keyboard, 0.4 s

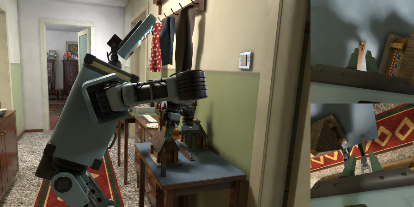R 69 322 1052, -16 99 -3, 20 0 -98, 36. L 215 444 1266, 10 94 -32, -96 0 -29, 20. Base. Camera 517, 0 16 99, 100 -3 0

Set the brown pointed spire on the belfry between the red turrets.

R> d1 f30 s7 e2 j1
